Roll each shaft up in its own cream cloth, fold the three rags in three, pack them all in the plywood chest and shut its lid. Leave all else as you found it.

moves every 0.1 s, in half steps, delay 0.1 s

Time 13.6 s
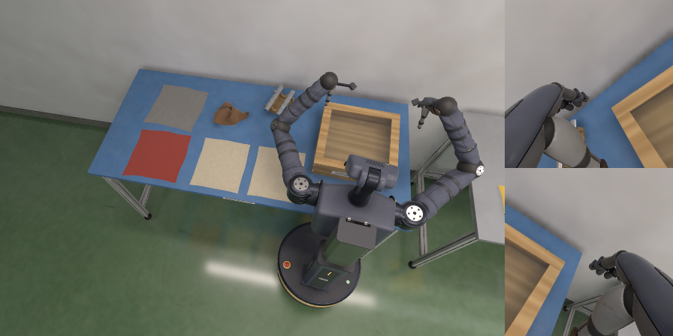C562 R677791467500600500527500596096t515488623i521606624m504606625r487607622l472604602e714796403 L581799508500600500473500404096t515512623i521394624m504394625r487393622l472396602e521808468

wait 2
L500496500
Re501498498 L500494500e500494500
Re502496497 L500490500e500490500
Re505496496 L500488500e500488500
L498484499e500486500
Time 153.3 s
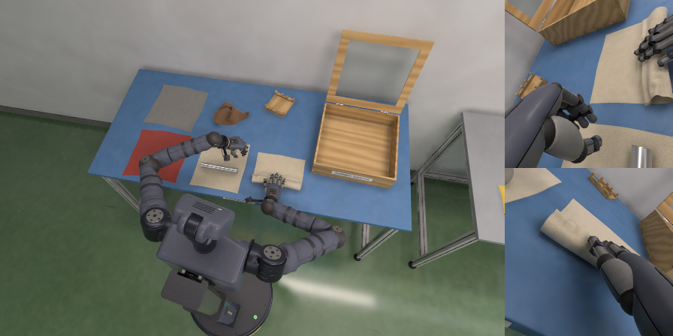C562 R510877411504598517522483596029t556604574i527642599m504653602r483641601l460624583e572821338 L470848453500600500409500459018t515470625i521437625m504436625r487436622l473434609e373807418

Ri500497504r500501499l499501497
Ri500497503r500501499l499501497
Ri500497503l499501496
Ri500492508r500501498l499503494
Ri500496504r500502498l499503493
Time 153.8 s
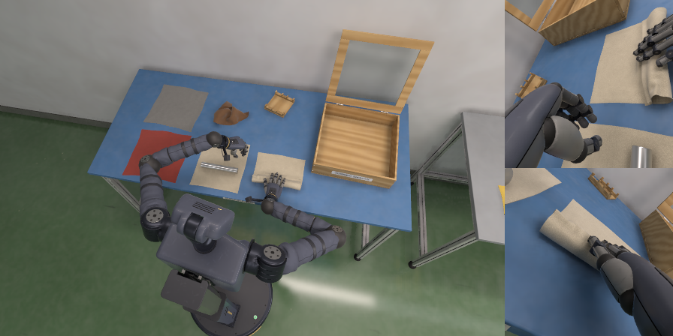C562 R510877411504598517522483596030t556604574i527643598m504653602r483643599l459625583e572821338 L470848453500600500409500459018t515470625i521437625m504436625r487436622l473434609e373807418

R502516497494500501500i500496503l500501498
R504518501503500500500i500497502l500499501
R505520506510500497500i500497502l501499502
R505518509514500495500i499497502
R504516511515500497500i499497501
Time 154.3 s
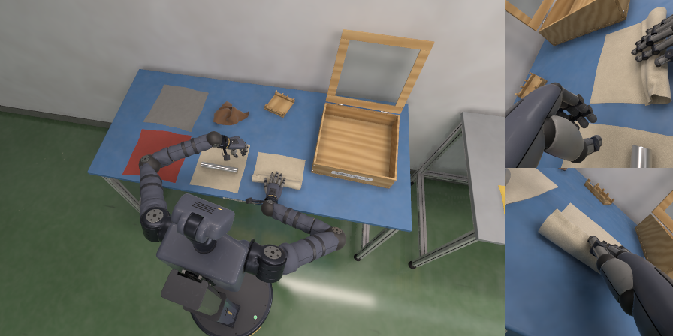C562 R511878414505596526521473594029t556604574i527641600m504653602r482645597l460624584e572823337 L470848453500600500409500459018t515470625i521437625m504436625r487436622l473434609e373807418

R504514511515500497500i499496501
R505510514515500497500i499499498
R505508516512500497500t499500501i500504496
R506506518511500496500i500505496
R505508516511500496500t499500502
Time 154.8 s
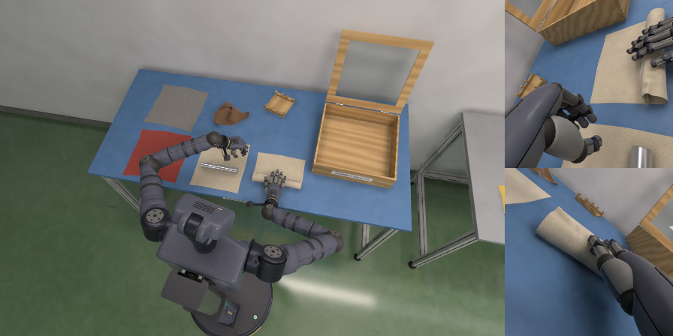C562 R512880418508592539520460589029t556604573i526642597m504653602r482645597l460625583e570827335 L471848453500600500409500459018t515470625i521437625m504436625r487436622l473434609e373807418

R504508518512502497500
R505506519510502497500i500501500
R506506518506500499500t500499502
R505506519503500500500t500499503
R507506521
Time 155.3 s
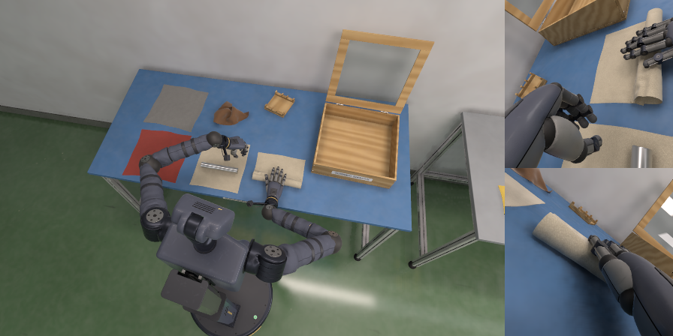C562 R512880422509588547520453586029t556604573i527644597m504653602r482645597l460625583e569829335 L470848453500600500409500459018t515470625i521437625m504436625r487436622l473434609e373807418

R505506519t500498503
R506506518500500497500
R508508519t500498503
R507508521
R507508521
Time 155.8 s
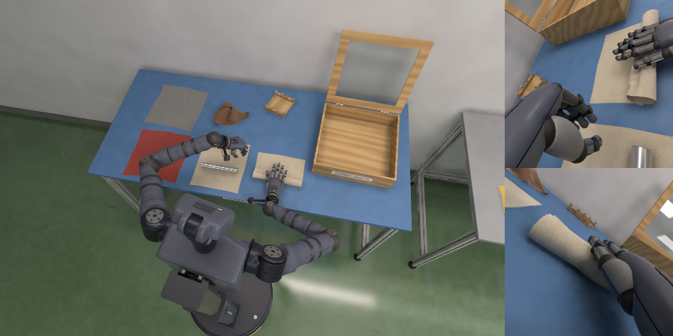C562 R514880428509587548520451585029t555604574i526644597m504653602r482645597l460625583e568829337 L470848453500600500409500459018t515470625i521437625m504436625r487436622l473434609e373807418

R505508516498500499500
R505508509
hold
hold
R502510501
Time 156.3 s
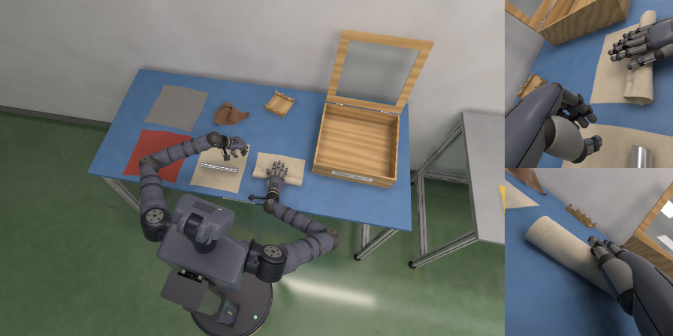C562 R514880430509587548520451585030t556604574i526644597m504653602r482645597l460625583e567829338 L470848453500600500409500459018t515470625i521437625m504436625r487436622l473434609e373807418

R504508508
R505508516497500498500
R507506523
R507506523494502498500
R507506523
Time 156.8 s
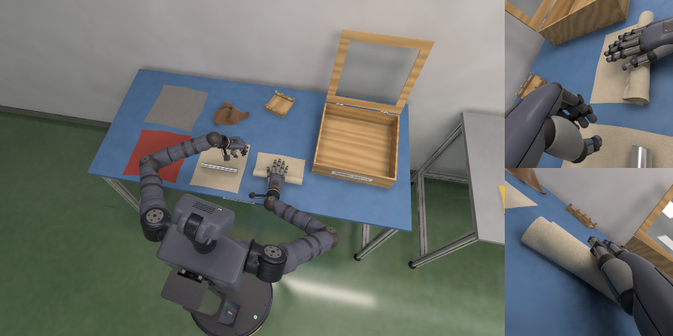C562 R515880434509588547520452586030t555604575i526644597m504653602r482645597l460625583e567828341 L470848453500600500409500459018t515470625i521437625m504436625r487436622l473434609e373807418

R507506523
R507506523497500498500
R507506523
R507506523497500498500t500500501
R506506522
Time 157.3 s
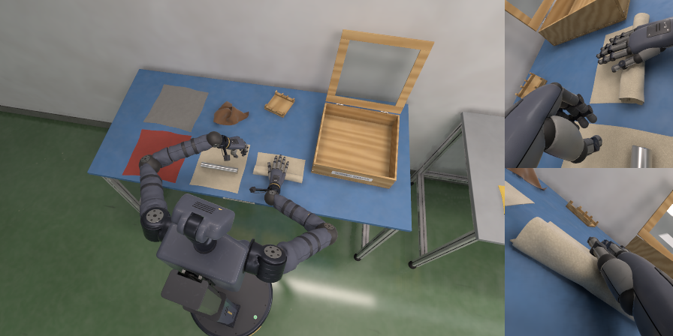C562 R517880440510589545520454587031t556603576i526644597m504653602r482645597l460625583e565828344 L471848453500600500409500459018t515470625i521437625m504436625r487436622l473434609e373807418

R506506522498500499500t500500499
R508508522t501500499
R509508525498500499500t501500499
R507508523
R507508523498500499500
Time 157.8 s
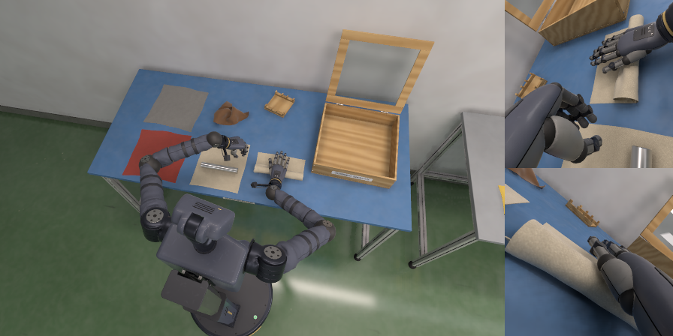C562 R518879446510589544519455587030t555604575i526644597m504653602r482645597l460625583e563827347 L471848453500600500409500459018t515470625i521437625m504436625r487436622l473434609e373807418

R507508523497502500500
R507510523
R507508523498500499500
R507508523t501500499
R507508523500500497500
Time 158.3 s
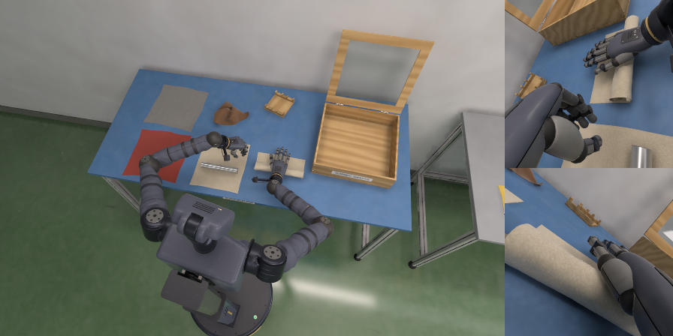C562 R519880452509590542520457588030t556604574i526644597m504653602r482645597l460625583e561826351 L470848453500600500409500459018t515470625i521437625m504436625r487436622l473434609e373807418

R506506515
R502506507
hold
Rt499500500
Rt498500501
R498494493t498500501
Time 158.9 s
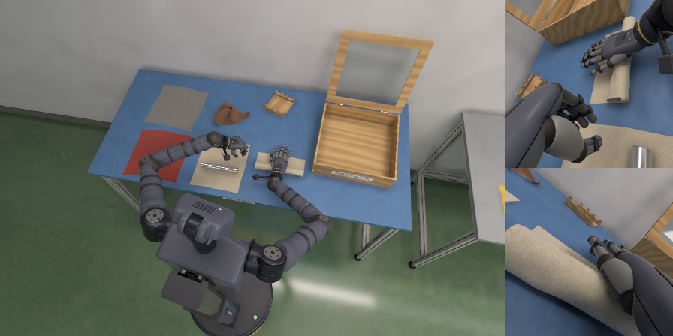C562 R520880455510590542520457588030t555604574i526644597m504653602r482645597l460625583e560826352 L470848453500600500409500459018t515470625i521437625m504436625r487436622l473434609e373807418

R495478481503500500500t498500501
R492474468506500499500t498501500
R488486453507500498500t501500500e516502472
R485498445507500498500e516506469
R486500443507500498500
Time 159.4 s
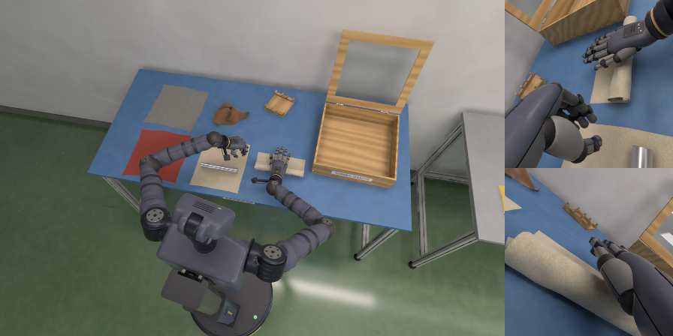C562 R518876446511589545520454587029t554604575i526644597m504653602r482645597l460625583e564826346 L471848453500600500409500459018t515470625i521437625m504436625r487436622l473434609e373807418

R485502445507500498500t501500500
R486500446506500499500
R488512450506500499500
R488526457e501514476
R491526473t501500500
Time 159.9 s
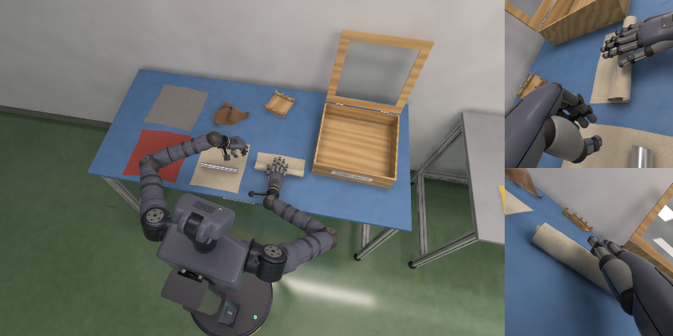C562 R515878432512586550519448583030t556604575i526644597m504653602r482645597l460625583e566831337 L471848453500600500409500459018t515470625i521437625m504436625r487436622l473434609e373807418

hold
Rt501500500
Rt499500500
hold
Rt499500500
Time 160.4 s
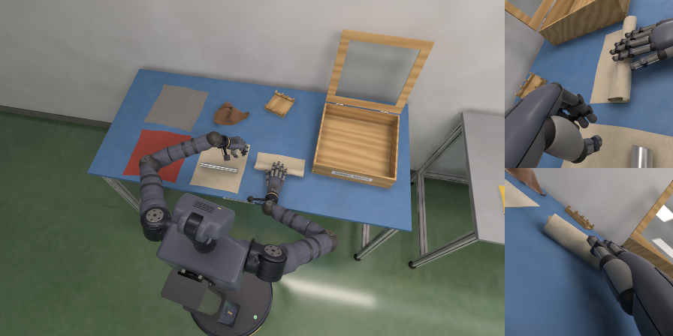C562 R514880429512586550519448584030t556604574i526644597m504653602r482645597l460625583e566831337 L471848453500600500409500459018t515470625i521437625m504436625r487436622l473434609e373807418

hold
R500502500
hold
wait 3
R500502500
R500504500
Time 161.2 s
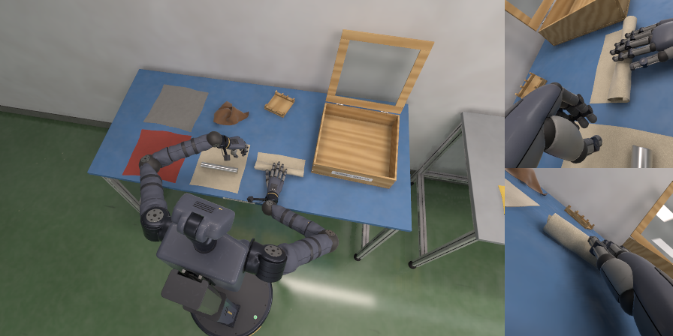C562 R514880429512586550519448584030t555604574i526644597m504653602r482645597l460625583e566831337 L471848453500600500409500459018t515470625i521437625m504436625r487436622l473434609e373807418

R500506500
hold
R501504498
R501506498i500499501
R500506500500500500500r500499500
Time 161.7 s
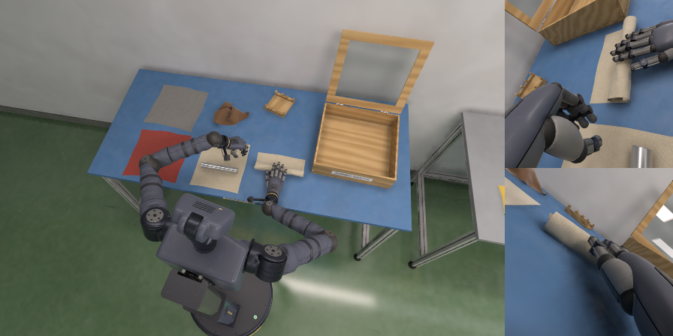C562 R514881429512585551519448583030t555604574i527645596m504653602r483646597l460625583e566832336 L471848453500600500409500459018t515470625i521437625m504436625r487436622l473434609e373807418

R500504500i500498502
Ri500497502
Rr500499501
Ri501497503
Rr500499502
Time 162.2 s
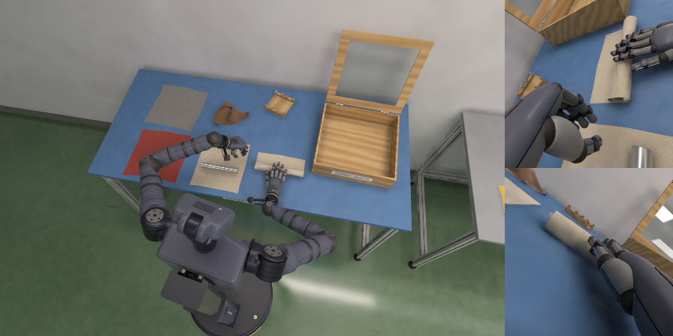C562 R514881429512585551519448583030t555604574i526644595m504653602r483645596l460625583e566832336 L471848453500600500409500459018t515470625i521437625m504436625r487436622l473434609e373807418

Ri501497504
hold
R502504504
R505504514r499498502
R506502525497500500500
R506502528
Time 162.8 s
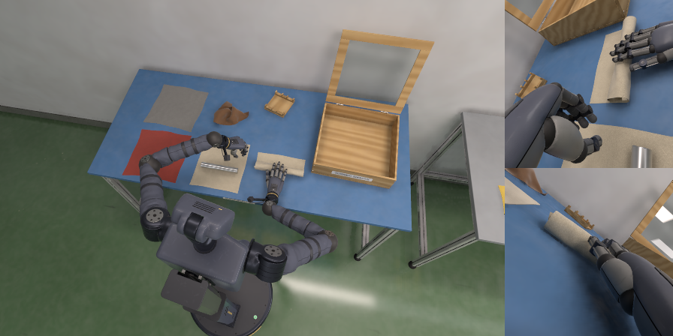C562 R514881431512585551519448583030t555604574i527643596m504653602r483645598l460625583e565832338 L470848453500600500409500459018t515470625i521437625m504436625r487436622l473434609e373807418

R506502528i500498503
R506502528497500500500
R508502529r500501500l500499501
R508502529r500501499l499498502
R508502529497500500500i500499501l500497502
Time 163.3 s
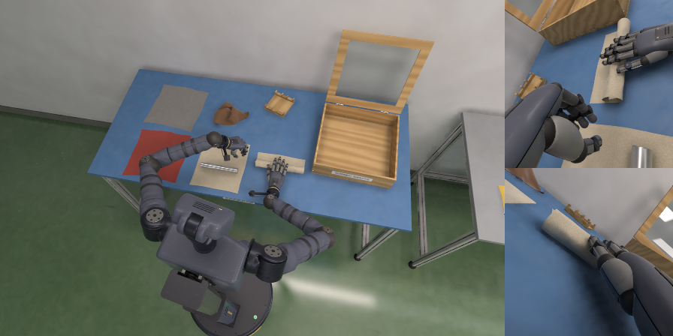C562 R516881438512586550519449584029t556604574i527642598m504653602r482644598l460625582e564832341 L470848453500600500409500459018t515470625i521437625m504436625r487436622l473434609e373807418

R508502529496500502500i500501499r500502498l500496503
R508504526i500502498r501501498l500498502
R509504527t500499503i500502498r501503496l500500501
R508504529r500502498l500501499
R508504529496500499500l500501499
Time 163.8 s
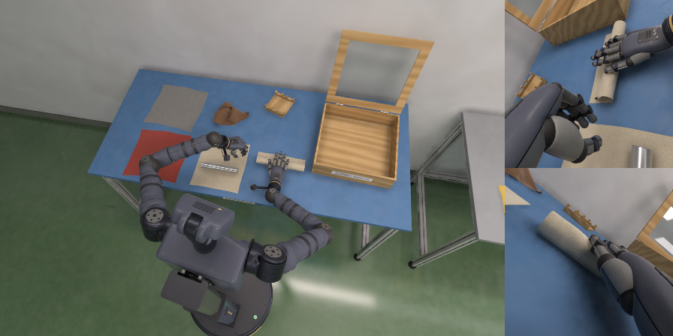C562 R517881446511586549519449584028t556605572i527643598m504653602r483643600l460622586e562831345 L470848453500600500409500459018t515470625i521437625m504436625r487436622l473434609e373807418

R509504527t500498504i500500499
R508506529496500499500r500501498
R508508529t500498504
R509508527496502499500t501497504r500499500
R509510527493502499500r500499501
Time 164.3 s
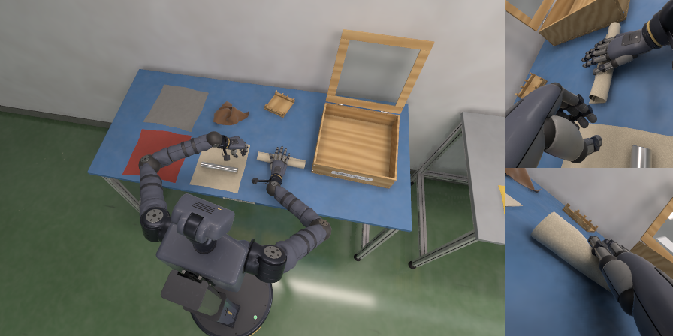C562 R519880454510587548519451585029t555605574i527643596m504653602r482646596l460623585e559829350 L470848453500600500409500459018t515470625i521437625m504436625r487436622l473434609e373807418

R511510529t501497504
R509510527
R508512529496500499500t501498503
R508512529t501498502
R509512527495500496500
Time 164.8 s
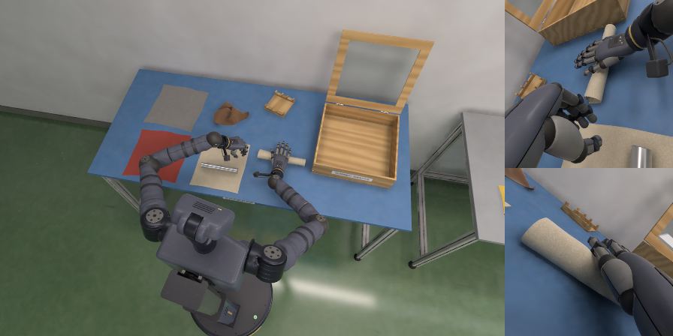C562 R521879462509588546520453586030t555603576i527643596m504653602r482645597l460623585e556828355 L470848453500600500409500459018t515470625i521437625m504436625r487436622l473434609e373807418

R509512527t501499501
R506510528497500498500
R506510528t502499500
R508510529
R508510529498500499500t501500500
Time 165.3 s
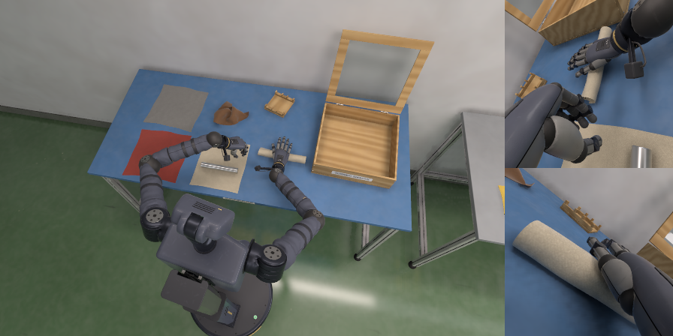C562 R523879469509589544520455587030t555603576i527643596m504653602r482645597l460623585e552826360 L470848453500600500409500459018t515470625i521437625m504436625r487436622l473434609e373807418

R506510528
R506510522t501500499
R506510512
R504510505500500497500
Rt501500499
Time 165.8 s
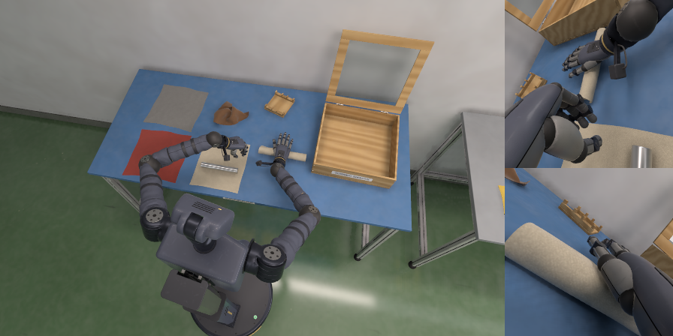C562 R524879475509590543520456587030t555604575i527643596m504653602r482645597l460623585e549825363 L470848453500600500409500459018t515470625i521437625m504436625r487436622l473434609e373807418

hold
hold
R498500499
R498492499
R500486500
R500480500
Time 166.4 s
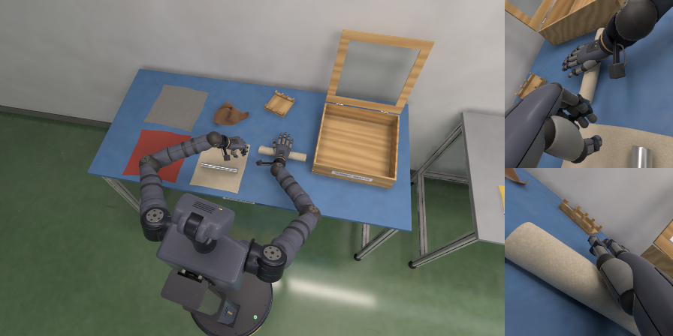C562 R524878475509590543520456588030t556604574i527643596m504653602r482645597l460623585e550825363 L471848453500600500409500459018t515470625i521437625m504436625r487436622l473434609e373807418

R498480499t499500500
R500482500
R500488500
hold
Rt499501501
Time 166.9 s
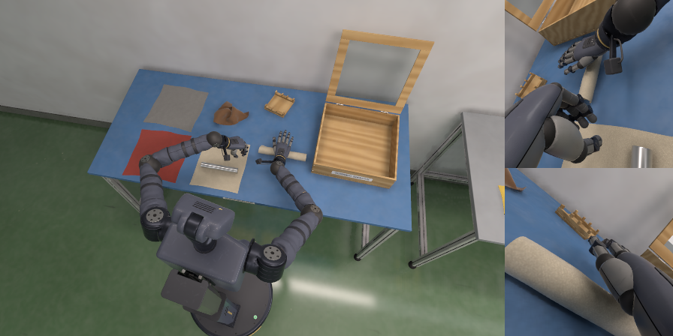C562 R524874475510590543520456587030t555604574i527643596m504653602r482645597l460623585e551824363 L471848453500600500409500459018t515470625i521437625m504436625r487436622l473434609e373807418

hold
Rt500500501
hold
Rt501500500
hold
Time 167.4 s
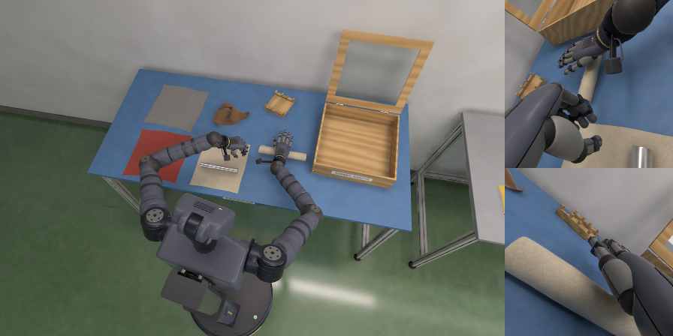C562 R524874475510590543520456587029t555604575i527643596m504653602r482645597l460623585e551824363 L471848453500600500409500459018t515470625i521437625m504436625r487436622l473434609e373807418

hold
Rt501500500
hold
Lt500501500i500499500m500499500r500499500l500499500
R489484489496500502500t497501500 L484500495500492500500t500509500i500491500m500491500r500491500l500491500
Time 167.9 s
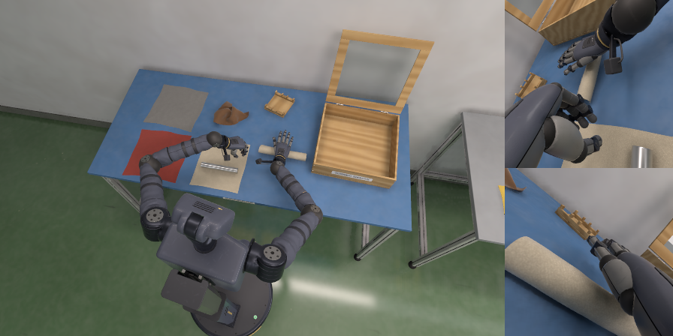C562 R524874475510590543520456587030t557603575i527643596m504653602r482645597l460623585e551824363 L471848453500600500409500459018t515470625i521437625m504436625r487436622l473434609e373807418

R473462469490500503500e523472500 L459500488498480499500t500517500i500482500m500484500r500482500l500487500
R459448455487500500500 L439500483497472498500t500519500i500481500m500484500l500481500
R452448450486500502500 L434500481498470496500m500487500r500487500
R448456452485500503500t501500500 L435502482500470497500
R446466453486500505500 L438502485498470499500
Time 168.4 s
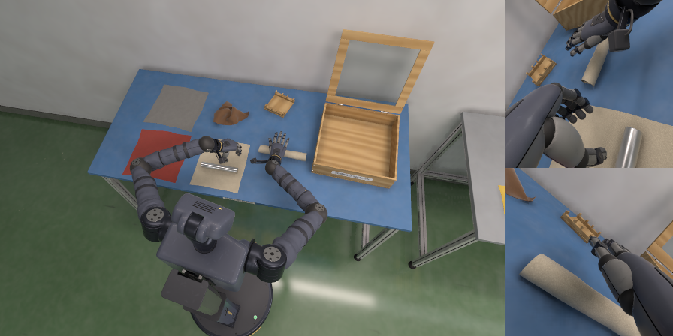C562 R515864465508593535521464591029t554604575i527643596m504653602r482645597l460623585e556817362 L458848449503600499420502440057t515489625i521417625m504418625r487417622l472413610e358807411

R438476452487498507500t501500500 L439502483497470498500
R436480452487498507500t501500500e494490511 L438502482497470498500
R434480454487500507500e489492514 L438502482497470498500
R434482454488500509500t499500500e486496515 L438502482497470498500
R434484454488498509500t501500500 L439502483497472498500
